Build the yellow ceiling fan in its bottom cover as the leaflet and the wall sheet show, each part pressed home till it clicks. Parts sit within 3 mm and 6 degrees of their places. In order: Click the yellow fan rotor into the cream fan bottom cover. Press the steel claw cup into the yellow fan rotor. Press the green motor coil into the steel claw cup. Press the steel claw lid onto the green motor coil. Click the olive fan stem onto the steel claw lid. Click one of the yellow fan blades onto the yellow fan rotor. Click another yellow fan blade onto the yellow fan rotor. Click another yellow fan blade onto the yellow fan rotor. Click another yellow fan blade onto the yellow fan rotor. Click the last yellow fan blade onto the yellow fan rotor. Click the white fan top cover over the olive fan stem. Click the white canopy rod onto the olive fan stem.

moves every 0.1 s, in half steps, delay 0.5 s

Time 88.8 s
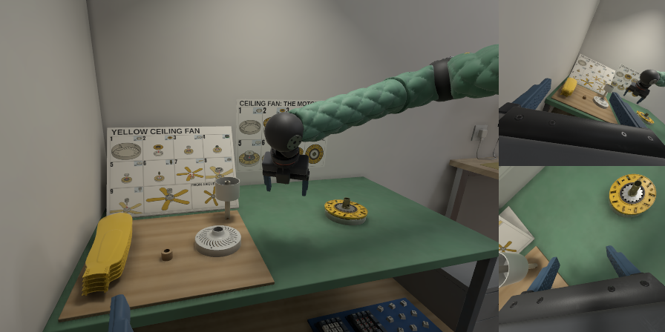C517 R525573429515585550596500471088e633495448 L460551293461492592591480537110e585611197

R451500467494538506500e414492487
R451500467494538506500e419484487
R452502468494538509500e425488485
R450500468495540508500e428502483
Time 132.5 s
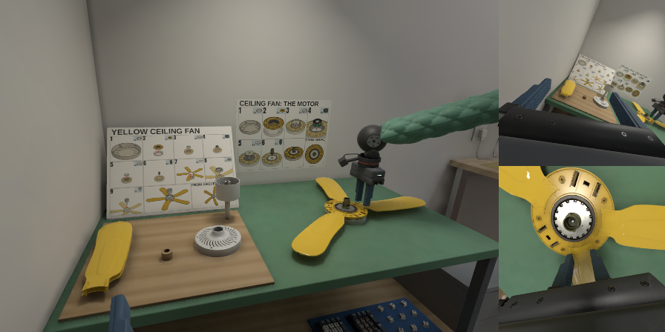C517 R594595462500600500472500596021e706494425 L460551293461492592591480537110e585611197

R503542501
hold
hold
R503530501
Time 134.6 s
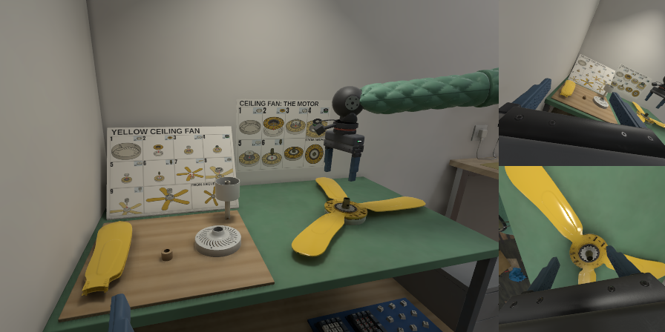C517 R565566447500600500448500585088e690495434 L460551293461492592591480537110e585611197

R404500444498474501500e380518522
R403502445501474502500
R405502446501474502500
R404502444500472500500
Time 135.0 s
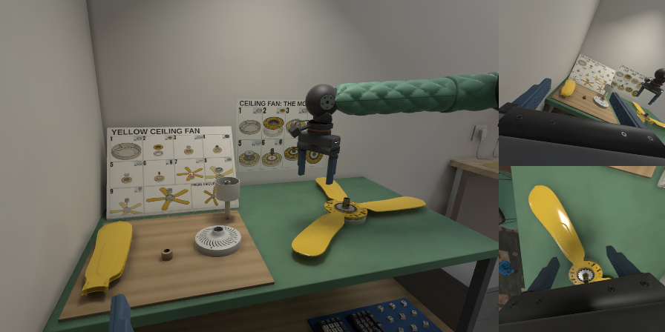C517 R544565435500600500432500574088e670502441 L460551293461492592591480537110e585611197

R402500443498472501500e369516501
R405500446500474500500e374506498
R404500444501474502500
R403500442501472502500
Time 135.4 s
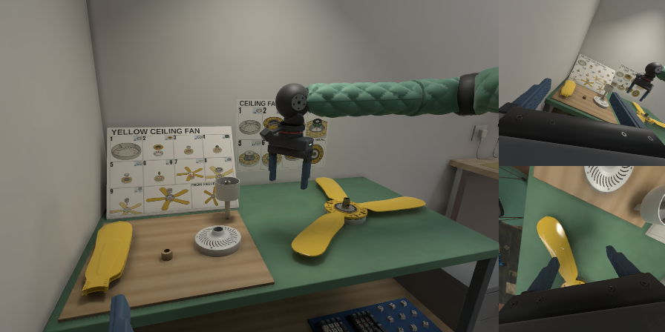C517 R523566423500600500419500559088e649506445 L460551293461492592591480537110e585611197

R402500443499472503500
R403500445498472501500e368506473
R405500446500474500500e371500469
R402498443501474502500e372500464
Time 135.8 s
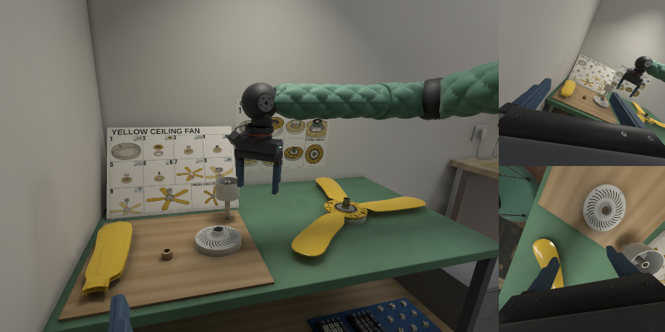C517 R502566411501600500409501542088e625508446 L460551293461492592591480537110e585611197

R403502442501474502500e375504457
R405500446501474502500e380498454
R405502446501472502500
R405506446498472501500
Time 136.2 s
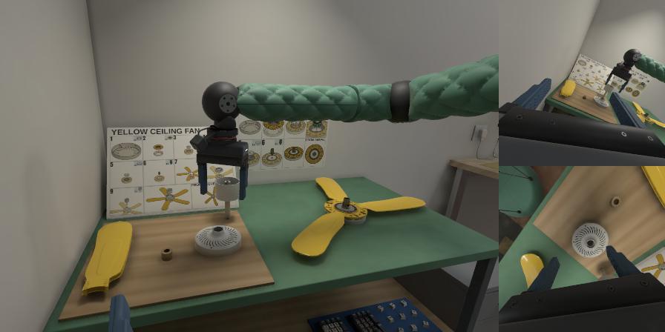C517 R482566400501600499403501523088e602511442 L460551293461492592591480537110e585611197

R407516445498474501500
R405524446501474502500e386506429
R409538448501474502500e390508424
R420550453501478502500e404518425
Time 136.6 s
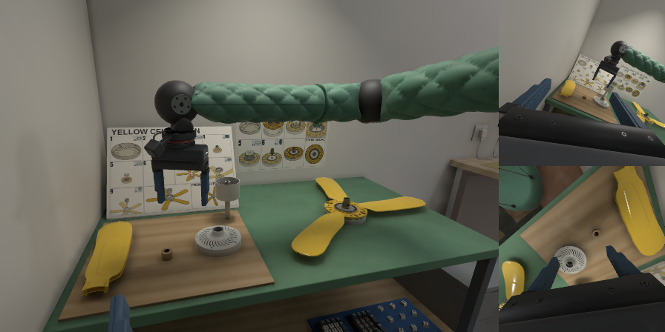C517 R461566388501600500400501504088e580510435 L460551293461492592591480537110e585611197

R444564466501484502500e427530435
R463568478499488503500e446532446
R483556492
R496536498
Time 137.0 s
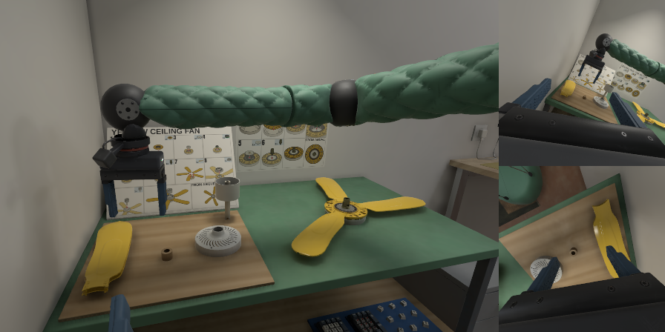C517 R440569376501600500401501485088e559511424 L460551293461492592591480537110e585611197

R503518498
hold
hold
hold
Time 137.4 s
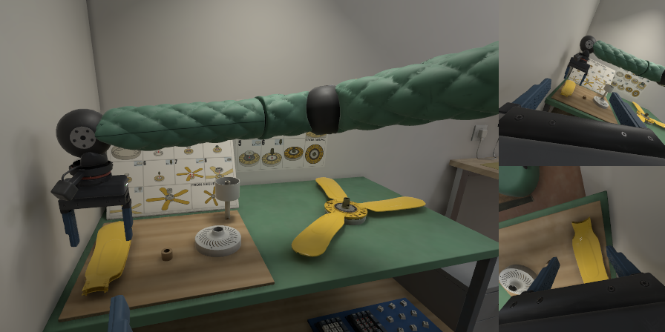C517 R427581368501600500404501472088e546516414 L460552293461492592591480537110e586611197

R500506504
R500516507
R498528513
R497538518
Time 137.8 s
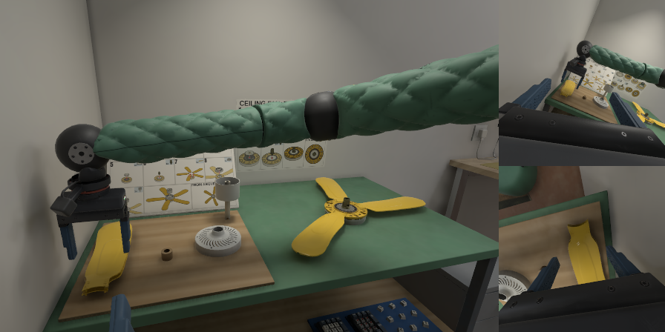C517 R426586368500600500404500471088e546518412 L460551293461492592591480537110e586611197

R498542515
R501538509
R502528503
R503520501
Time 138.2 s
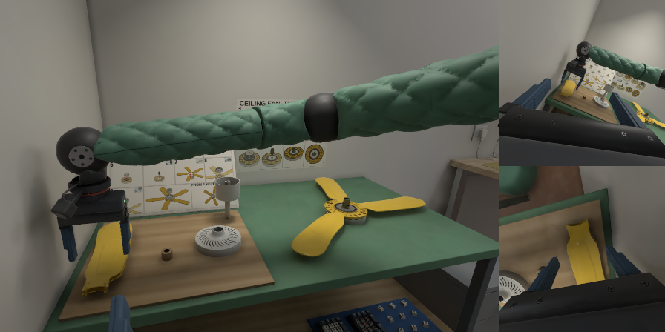C517 R425588369500600500404500471088e546519412 L460551293461492592591480537110e586611197

R504510500
hold
R503500501
R503500501500500500469
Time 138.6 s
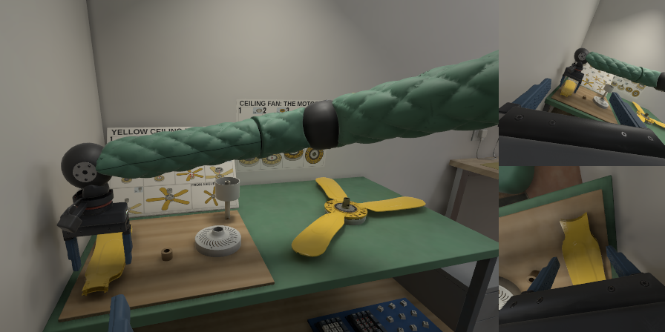C517 R424596371500600499404500471088e546523410 L460551293461492592591480537110e586611197

hold
hold
hold
hold
hold
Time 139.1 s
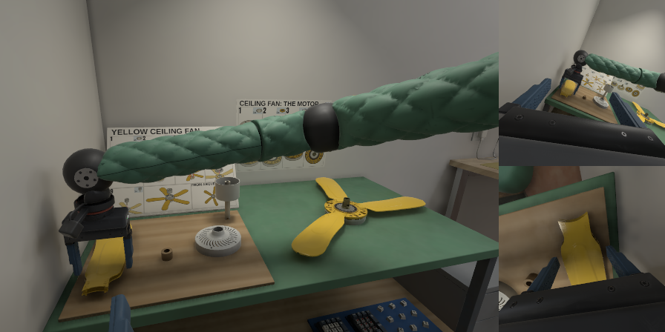C517 R424598371500600500404500471088e546524410 L460551293461492592591480537110e586611197

R502498499
R502486499e479488485
R503472501
R503462501
R503464501
R503478501
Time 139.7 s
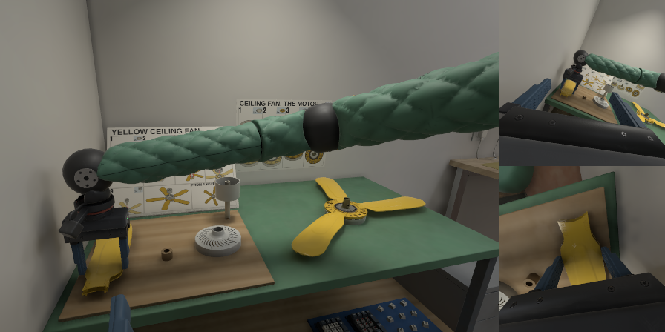C517 R424598371500600500404500471072e546524410 L460551293461492592591480537110e586611197

R503492501
hold
hold
R504488500
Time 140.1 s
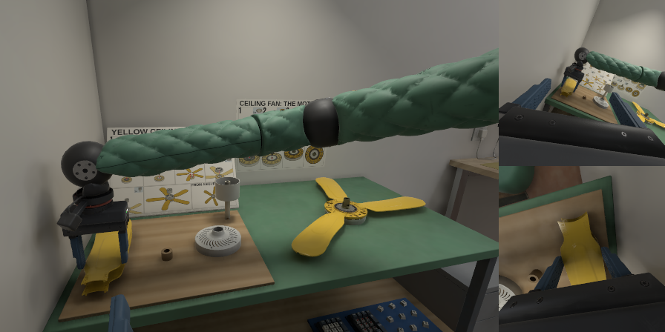C517 R424593371500600500404500471072e546521411 L460551293461492592591480537110e586611197

R506472501
R507446503
R511426507500498500500e487462501
R523406514500494500500e496452512
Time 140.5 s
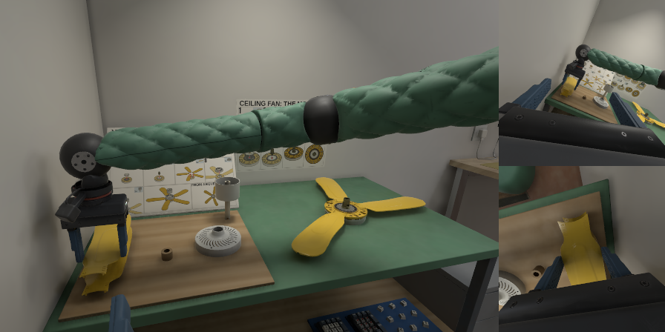C517 R424590371500600500404500471072e546520411 L460551293461492592591480537110e586611197

R536396525500492500500e509448523
R554402535500490500500e523456530
R567418543500486500500e536458536
R582434553500484500500
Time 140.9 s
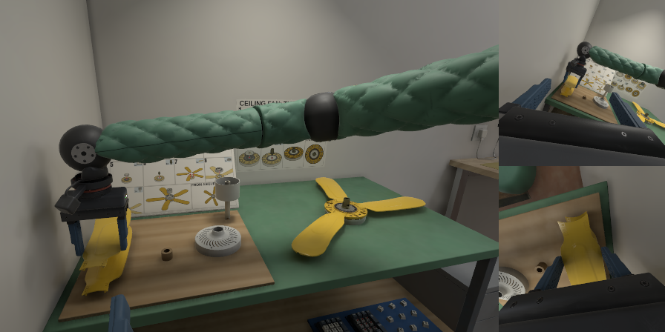C517 R425585372500600500404500471072e546518413 L460551293461492592591480537110e586611197

R591452559499482498500
R595470563499480498500
R595484563499478498500e570492537
R599494566502478499500e580490538
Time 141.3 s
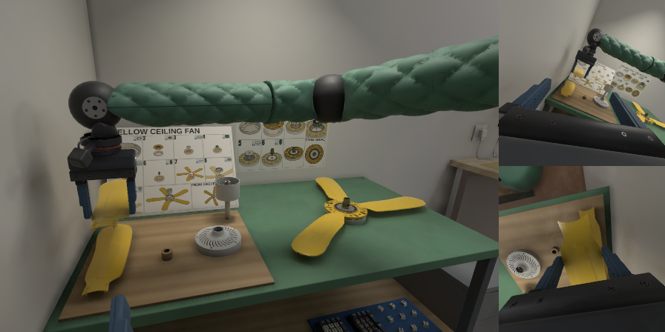C517 R430567375500600500406500467072e552508421 L460551293461492592591480537110e586611197

R599498566500480500500e579492533
R599500566499480498500e582498530
R599500566499480498500e582494527
R599502566500480500500
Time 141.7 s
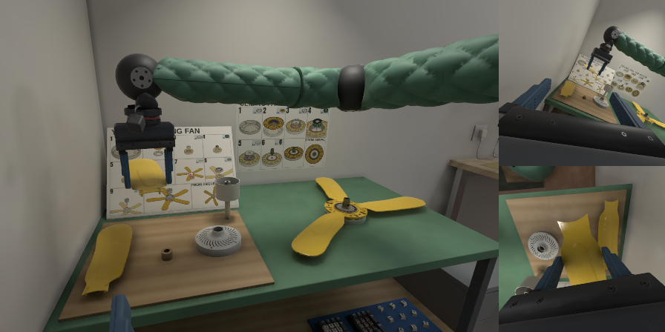C517 R449554388500600500411500454072e569502432 L460551293461492592591480537110e586611197

R599502566500480500500
R602500566500478500500
R599500566500480500500e585490511
R599500566502480499500e585486509
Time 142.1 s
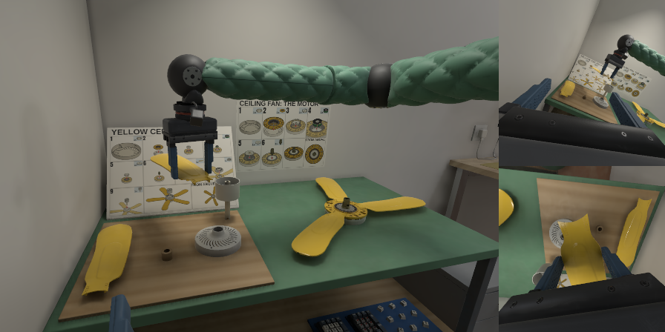C517 R469553401500600500419500441072e591501441 L460551293461492592591480537110e586611196

R598500564502480499500e580488505
R598502564499480498500e585492501
R599502566499480498500e583490498
R599504566500480500500e586490494
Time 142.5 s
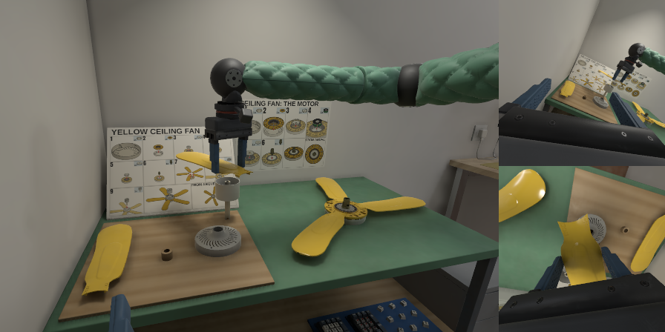C517 R489553415499600500429500430072e614500446 L460551293461492592591480537110e585611197

R599510566500480500500e584494491
R598520564500480500500e577494488
R594532562500480500500e573498485
R590550558500482500500e568504484
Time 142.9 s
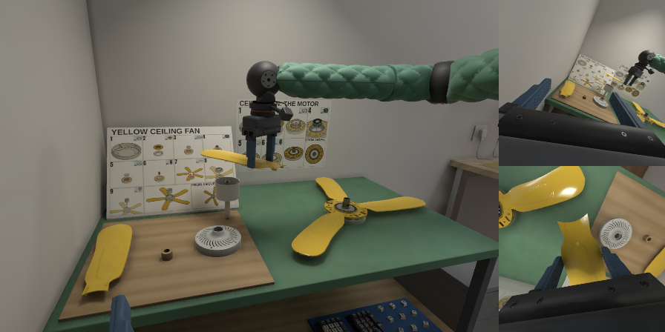C517 R510553429500600500440500420072e636498447 L460551293461492592591480537110e585611196

R578566551500484500500e554508485
R564586543502486499500
R549598533502490499500
R531596521500494500500
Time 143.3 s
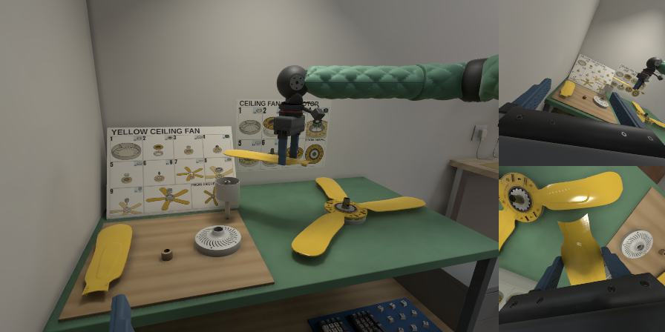C517 R529555442500600500453500412072e657496445 L460551293461492592591480537110e585611196

R521588511501496502500
R509562504501498502500
R506542501
R503518501
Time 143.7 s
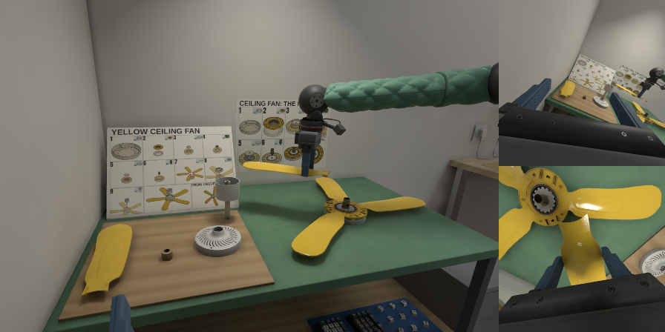C517 R546568453500600500464500407072e671497442 L460551293461492592591480537110e585611196

hold
hold
hold
R506506510
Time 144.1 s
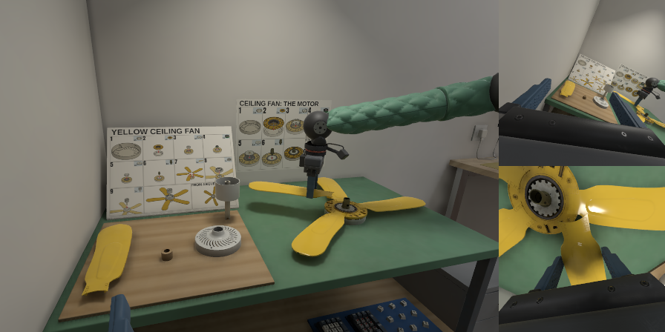C517 R550586456500600500467500406072e673502440 L460551293461492592591480537110e585611196

R509514523e490498504
R516526542e490498504
R520532556
R519534547
R514528531
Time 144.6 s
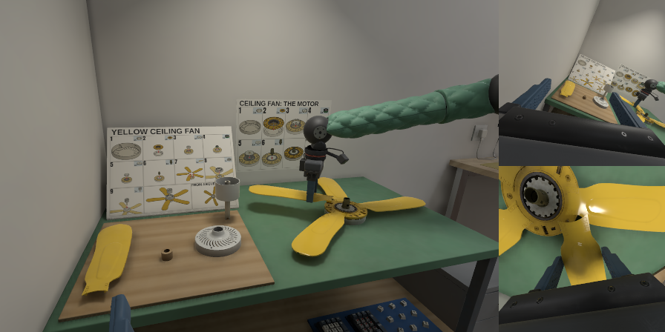C517 R550588456500600500467500406072e672503440 L460551293461492592591480537110e585611196

R508522514
R505516504
R502514499
R503514501
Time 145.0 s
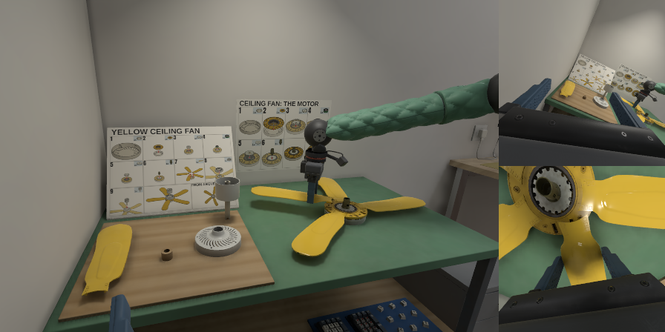C517 R553592464500600500467500406072e672503440 L460551293461492592591480537110e585611196

R503510501
hold
hold
hold
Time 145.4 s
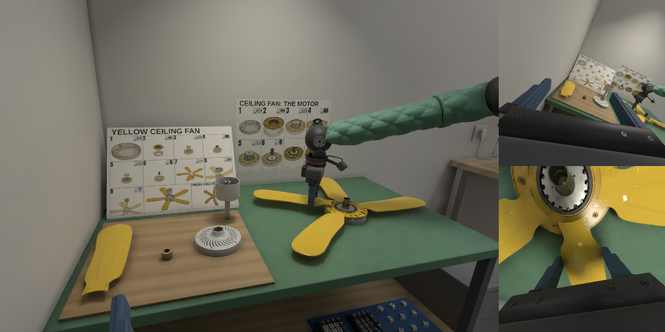C517 R554597468500600500467500406072e672505440 L460551293461492592591480537110e585611196

hold
R503504501
hold
hold
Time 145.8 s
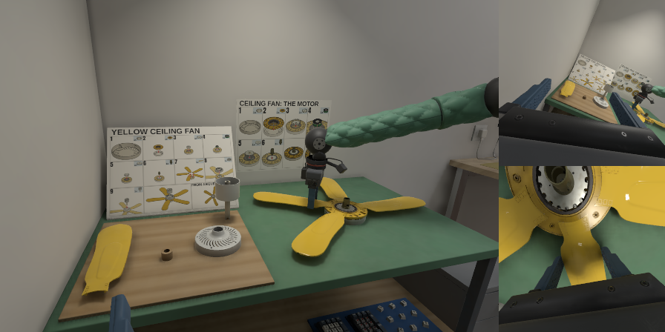C517 R554599468500600500467500406072e672505440 L460551293461492592591480537110e585611196

R503504501500500500514
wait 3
R503500501
R503490501
R506482499500500500460
R519480493500500500460
R534484486500500500460
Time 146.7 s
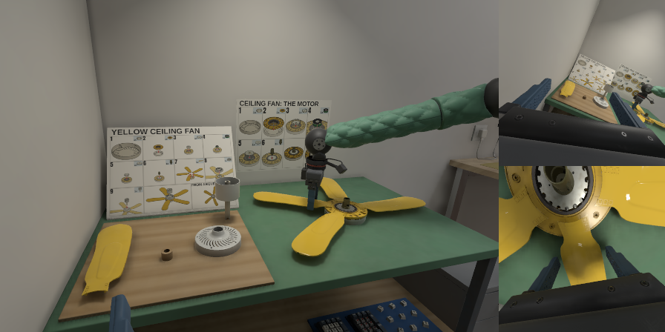C517 R554599468500600500467500406086e671505440 L460551293461492592591480537110e585611196

R550488481500500500460
R556494480500500500471
R548504482
R537512487
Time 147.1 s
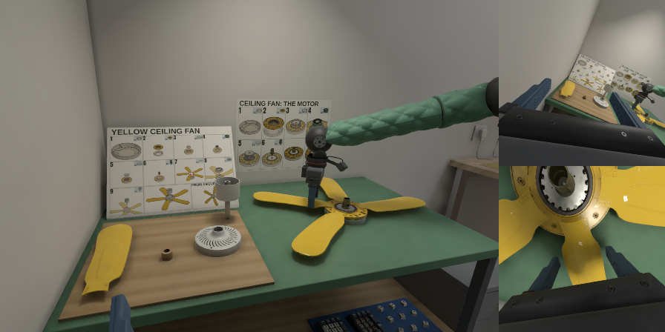C517 R555597468500600500467500406078e672505440 L460551293461492592591480537110e585611196

R519516493
R508520498
R502524499
R503530501
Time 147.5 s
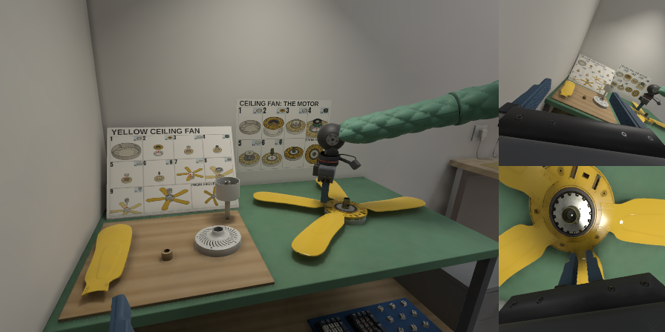C517 R565594464500600500467500406017e681502437 L460551293461492592591480537110e585611196

R504538500
R504542500
R504544500e489506505
hold
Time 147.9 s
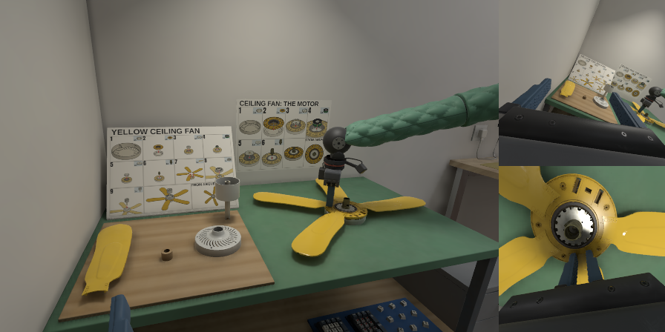C517 R567597462500600500467500406017e684502436 L460551293461492592591480537110e585611196

hold
hold
R504532500
R504518500
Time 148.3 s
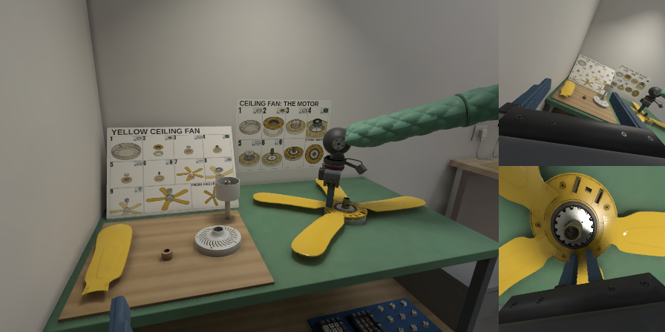C517 R567597463500600500467500406017e684502436 L460551292461492592591480537110e585611197

R501494497
R496470493
R481452484501502502500
R464450473
R443460457500506500500
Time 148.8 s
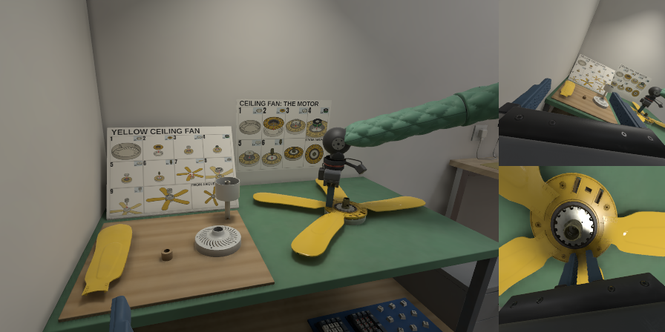C517 R567597463500600500467500406017e683502436 L460552292461492592591480537110e585611197

R426464449500510500540e435506524
R412470441500512500540e422510527
R411480440500514500540e415510526
R410488438498518501540
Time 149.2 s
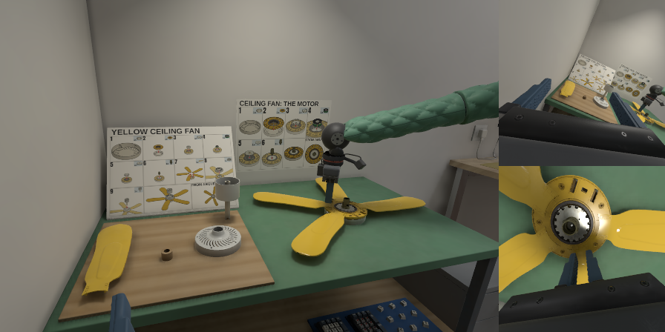C517 R565592461500600500466500406017e684501436 L460551293461492592591480537110e584611197

R410490438498518501539
R409496436500518500500
R410498438501520502500
R409502436501520502500e390520512
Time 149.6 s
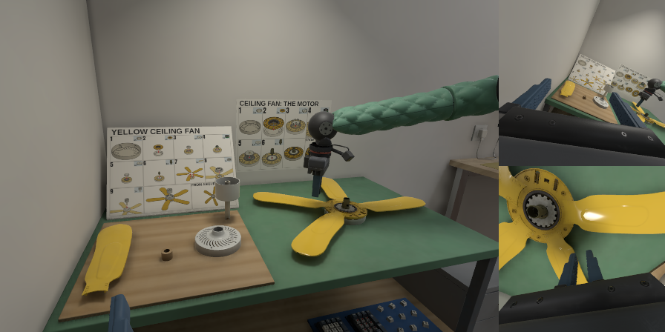C517 R551584451500600500461500408027e674501440 L460551293461492592591480537110e585611197

R406502436500520500500e383518509
R407500437500520500500e383520504
R409500436498520501500e384522499
R409500436499520503500e383524492
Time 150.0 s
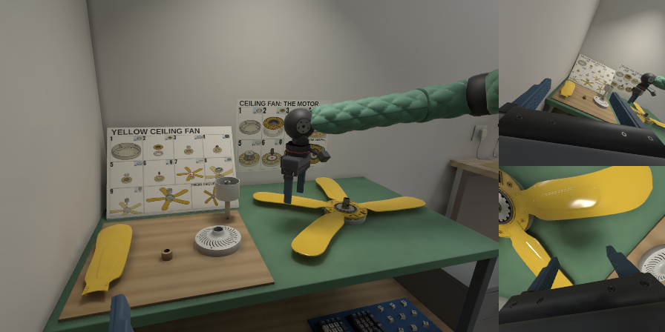C517 R531581438500600500449500414088e656505444 L460551293461492592591480537110e585611197

R408500439501520502500e382520488
R406502436500520500500e377518484
R406502436500520500500
R409500436501520502500
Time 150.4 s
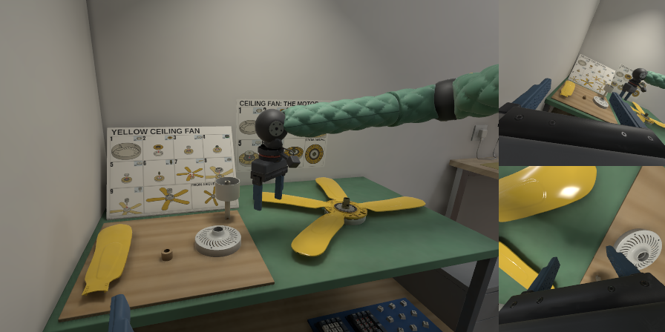C517 R511582425500600500437501423088e636509446 L460551293461492592591480537110e585611196

R409500436501520502500
R410500438500518500500e381514463
R410500438498518501500e380510459
R409500436499520503500e382510453
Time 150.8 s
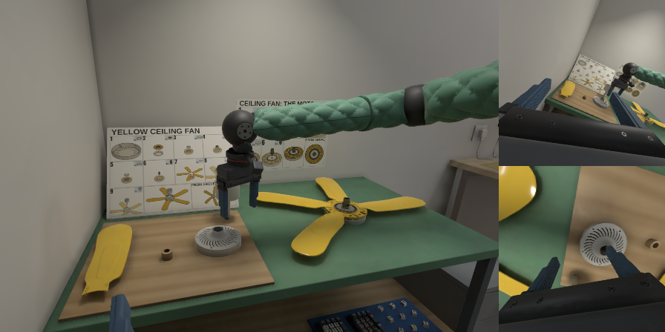C517 R491581411500600500426500433088e614513444 L460551293461492592591480537110e585611196

R408502435501520502500e382514446
R409502436501520502500e383514440
R406504436501520502500e385512435
R411508440501518502500e390510432
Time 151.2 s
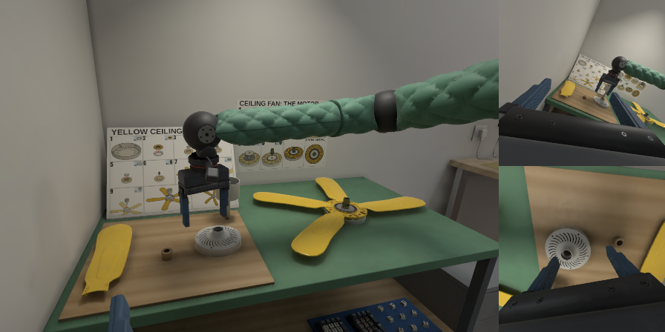C517 R471582398501600500417501444088e592517438 L460551293461492592591480537110e585611197

R412512437501516502500e390512424
R421518445500514500500e403510426
R433520452498510501500
R456518471499506503500
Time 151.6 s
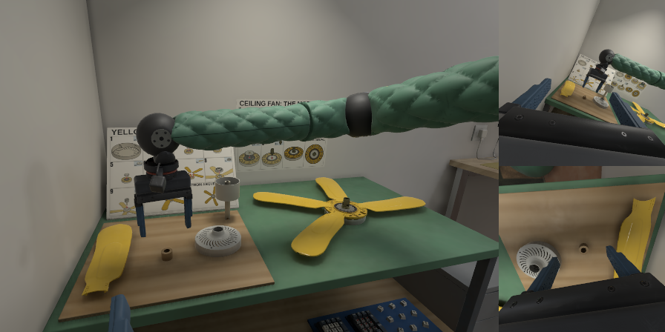C517 R451582384500600500410500457088e571519429 L460551293461492592591480537110e585611197

R478516483
R492510495501502502500
R501504497
hold
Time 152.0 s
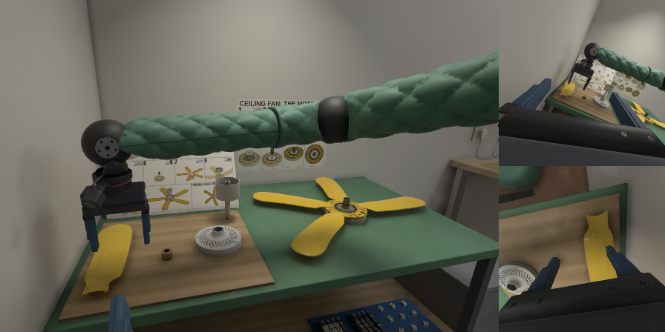C517 R432585371501600500405501468088e552521417 L460551293461492592591480537110e586611197

hold
hold
hold
R503498501
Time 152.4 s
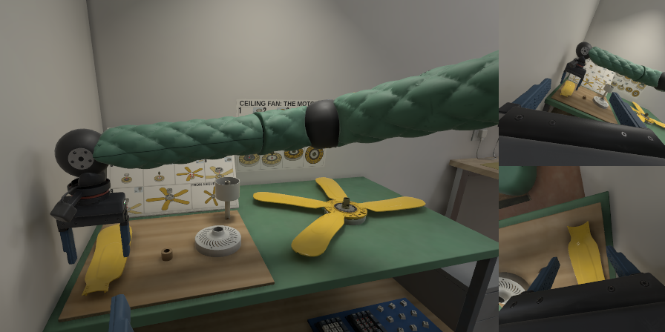C517 R426588367500600500404500471088e546523411 L460551293461492592591480537110e586611197

hold
R503498501
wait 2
R500506504
R501514509
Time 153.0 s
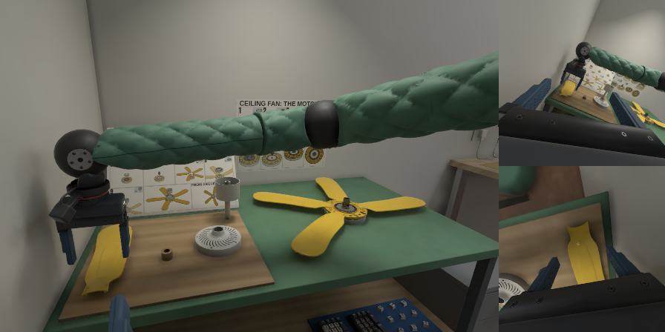C517 R426588367500600500404500471088e546523411 L460551293461492592591480537110e586611197

R499528514
R497538518
R499540514
R501536509
R502528503
R503522501
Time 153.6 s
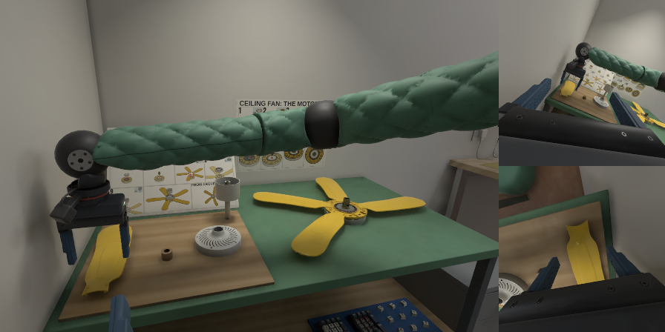C517 R425588368500600500404500471088e546523411 L460551293461492592591480537110e586611197

hold
hold
hold
R503500501500500500469
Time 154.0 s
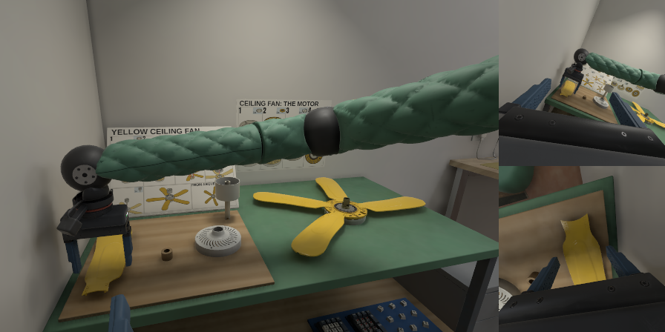C517 R425597371500600500404500471088e546527409 L460551293461492592591480537110e586611197

hold
hold
hold
R503492498
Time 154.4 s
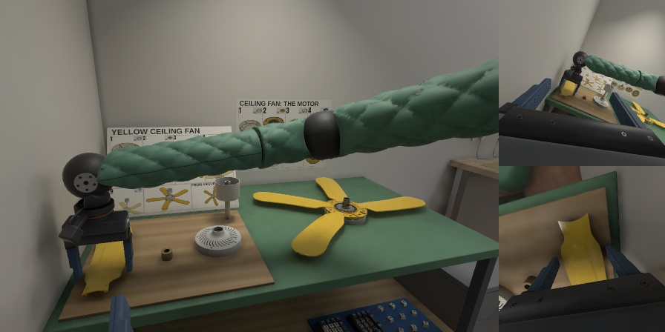C517 R424600371500600500404500471088e546529409 L460551293461492592591480537110e586611197

R503478498e478486488
R503466501e480480491
R503462501e480480491
R503472501
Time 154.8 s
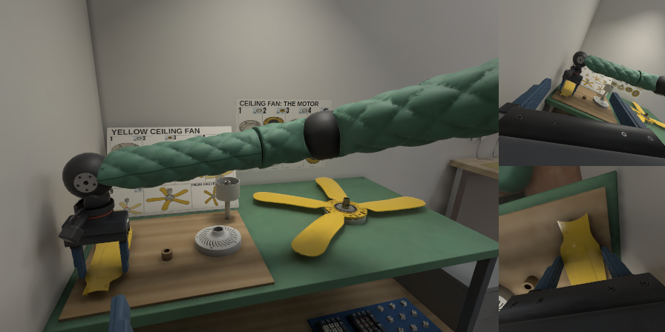C517 R424600371500600500404500471072e546529409 L460551293461492592591480537110e586611197

R503484501
hold
hold
R504490502500498500500
